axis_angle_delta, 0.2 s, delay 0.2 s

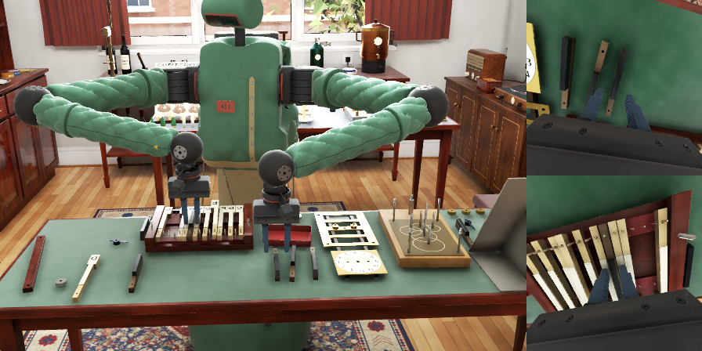R 661 -63 857, 0 0 -100, 14 -99 0, 20. L 802 187 854, 1 0 -100, 13 -99 0, 40. Base. Camera 2026 288 1490, -93 -10 -34, -10 99 -1

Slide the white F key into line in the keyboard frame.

right position: 0.1 0.0 0.4; gripper: 2.6
left position: 0.0 0.0 0.0
